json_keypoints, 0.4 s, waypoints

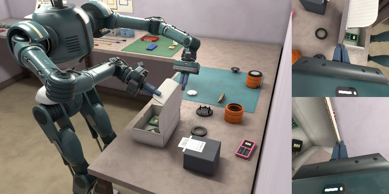R 514 -57 220, 91 1 -42, 42 1 91, 2. L 544 138 162, 2 -59 -80, -100 -2 -1, 2. Base. Camera 924 -888 738, -42 76 -49, 89 46 -5
{"right": {"points": [404.7, -57.9, 271.0, 508.8, -56.6, 210.3, 518.2, -56.4, 230.5]}, "left": {"points": [542.2, 209.5, 258.1, 532.9, 138.0, 161.5, 555.4, 138.4, 161.7]}, "base": [0.0, 0.0, 0.000]}

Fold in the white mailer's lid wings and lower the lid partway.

{"right": {"points": [393.0, -56.8, 179.6, 512.9, -55.9, 190.9, 509.4, -55.8, 210.6]}, "left": {"points": [541.8, 209.3, 257.3, 532.4, 136.9, 161.6, 552.4, 137.1, 161.5]}, "base": [0.1, 0.0, 0.000]}
